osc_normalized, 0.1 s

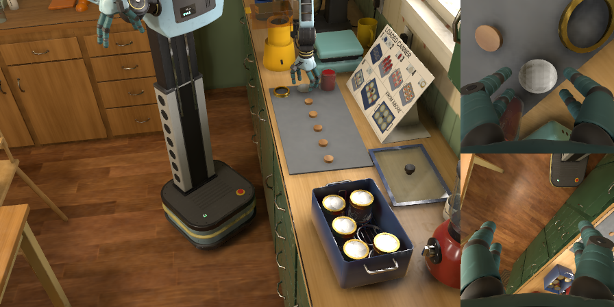R 264 -394 1410, 0 0 -100, 0 100 0, 112, tips 19 -66 131, 19 66 131, -19 66 131, -19 -66 131. L 400 318 957, -1 0 -100, -100 -7 1, 71, tips 19 44 131, 19 -43 131, -19 -44 131, -19 43 131. Base. Camera 1594 -989 2081, -61 45 -65, 64 76 -8

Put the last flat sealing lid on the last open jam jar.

[0.000, 0.000, 0.000, 0.000, 0.000, 0.000, -1.00, 0.000, 0.000, 0.000, 0.000, 0.000, 0.000, 0.000, 0.000, 0.000, 0.000, 0.000, 0.000, 0.000, 0.003, -0.031, 0.000, 0.000, 0.000, -0.29, 0.000, 0.000, 0.000, 0.000, 0.000, 0.000, 0.000, 0.000, 0.000, 0.000, 0.000, 0.000, 0.000, 0.000, 0.000]
